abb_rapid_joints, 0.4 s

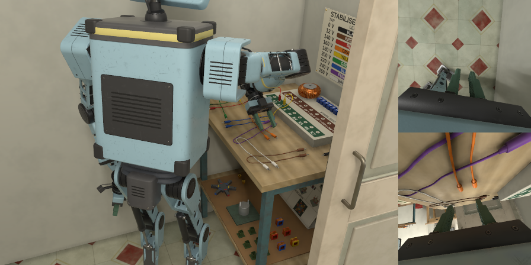R joints 89 35 -117 87 -87 107 -167, 334 -334 880, -58 -53 -62, 67 -74 0, 52. L joints 31 25 -123 63 29 -41 33, 34 288 474, -15 21 -97, 88 47 -4, 20. Torso joints 508. Base. Camera -1054 -537 1682, 80 30 -52, 34 -94 -2
T_ROB_R: MoveAbsJ [88.9,35.0,-117.0,87.4,-86.8,107.2,-166.8], vmax, fine, tool0;
T_ROB_R: g_MoveTo 51.6;
T_ROB_L: MoveAbsJ [31.1,25.0,-123.2,62.7,29.0,-41.0,33.3], vmax, fine, tool0;
T_ROB_L: g_MoveTo 20.3;
Set_torso [507.8];
Set_base [0.0,0.0,0.0];

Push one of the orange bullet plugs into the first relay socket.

T_ROB_R: MoveAbsJ [88.2,34.6,-117.0,86.5,-87.1,106.7,-167.1], vmax, fine, tool0;
T_ROB_L: MoveAbsJ [31.0,25.0,-123.2,62.6,29.1,-40.9,33.3], vmax, fine, tool0;
